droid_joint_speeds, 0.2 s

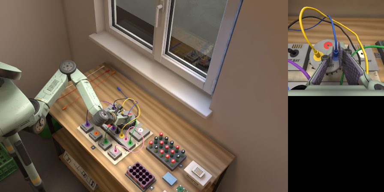R joints -27 103 97 132 135 93 -110, 697 -222 882, 79 0 -61, 0 -100 0, 12. Torso joints 617. Base. Camera -35 -1012 2170, 52 47 -71, 70 -71 4

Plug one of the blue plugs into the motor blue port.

[0.00, 0.00, 0.00, 0.00, 0.00, 0.00, 0.00, 0.92, 0.000, 0.000, 0.000, 0.00]
